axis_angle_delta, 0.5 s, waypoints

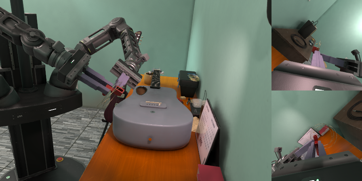R 569 140 1036, 59 64 -49, 44 -76 -48, 13. L 577 173 1034, 68 -73 -12, -54 -61 58, 0. Camera 1132 -165 1265, -75 56 -34, 58 81 4

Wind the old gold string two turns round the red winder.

right position: 0.0 0.0 0.0; rotation: 0.58 0.65 -0.49 9.9; gripper: 0.0
left position: 0.0 -0.1 -0.4; rotation: -0.66 0.73 0.18 2.2; gripper: 0.0
